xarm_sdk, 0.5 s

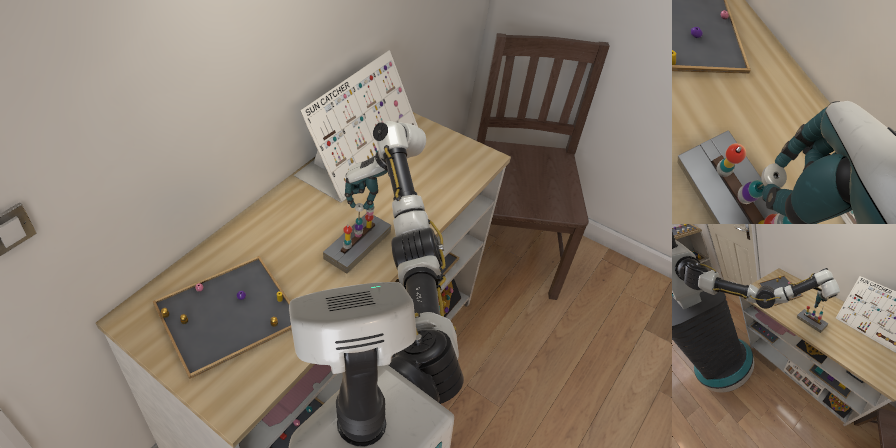R 523 -559 960, -8 11 -99, 83 55 0, 10, tips 16 29 124, 16 63 126, 7 45 63, -10 43 56, -22 42 51. Base. Camera -227 303 2063, 48 -50 -72, -72 -70 0
arm.set_servo_cartesian([523.2, -558.9, 959.9, -179.8, -8.1, 123.6])
arm.set_gripper_position(86)
arm.move_thumb(15.8, 29.3, 124.4)
arm.move_index(15.7, 63.0, 126.1)
arm.move_middle(6.5, 45.0, 62.5)
arm.move_ring(-9.8, 43.2, 55.7)
arm.move_little(-21.5, 41.5, 51.3)
base.move(0.0, 0.0, 0.0)

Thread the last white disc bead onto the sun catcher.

arm.set_servo_cartesian([522.6, -561.0, 923.5, -179.8, -8.1, 123.6])
arm.set_gripper_position(0)
arm.move_thumb(15.4, 31.8, 123.5)
arm.move_index(15.3, 60.6, 124.8)
arm.move_middle(6.5, 45.1, 62.5)
arm.move_ring(-10.0, 43.5, 55.5)
arm.move_little(-21.2, 41.5, 51.3)
base.move(0.1, 0.1, 0.0)
